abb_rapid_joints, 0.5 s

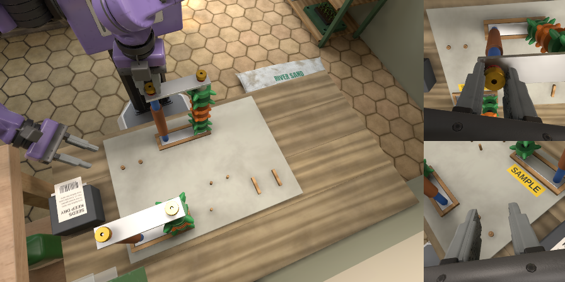R joints 99 91 78 126 99 49 -44, 477 -239 199, 44 63 -64, 82 -57 0, 36. L joints 123 13 84 90 85 112 -159, 425 -32 324, 0 0 -100, 30 95 0, 26. Torso joints 696. Base. Camera 785 -66 786, -34 22 -91, 42 91 6
T_ROB_R: MoveAbsJ [99.3,90.9,77.6,125.8,98.6,48.6,-43.9], vmax, fine, tool0;
T_ROB_R: g_MoveTo 36.4;
T_ROB_L: MoveAbsJ [122.8,13.4,83.9,89.6,84.9,112.5,-159.3], vmax, fine, tool0;
T_ROB_L: g_MoveTo 26.2;
Set_torso [695.7];
Set_base [0.0,0.0,0.0];

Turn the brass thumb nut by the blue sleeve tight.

T_ROB_L: MoveAbsJ [120.3,13.6,86.5,89.6,81.5,114.8,-102.4], vmax, fine, tool0;
T_ROB_L: g_MoveTo 36.2;
